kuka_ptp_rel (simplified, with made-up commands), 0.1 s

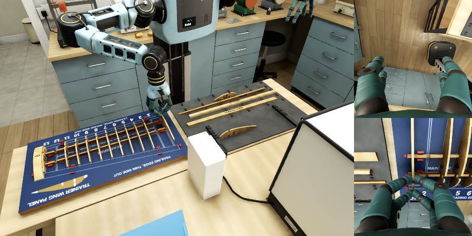R joints 46 91 -60 131 -100 78 -38, 340 -336 932, 1 -1 -100, -19 -98 0, 0, tips 19 -6 130, 19 7 130, -19 5 130, -19 -5 130. L joints 57 115 -46 111 -73 97 -87, 303 506 1111, 0 0 -100, 0 -100 0, 112, tips 19 66 131, 19 -66 131, -19 -66 131, -19 66 131. Torso joints 731. Base. Camera 946 -637 1482, -64 40 -66, 55 83 -3

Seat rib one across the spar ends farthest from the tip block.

R: PTP_REL {A1 -0.22, A2 -0.21, A3 -0.18, A4 -0.10, A5 -0.37, A6 -0.23, A7 0.13}
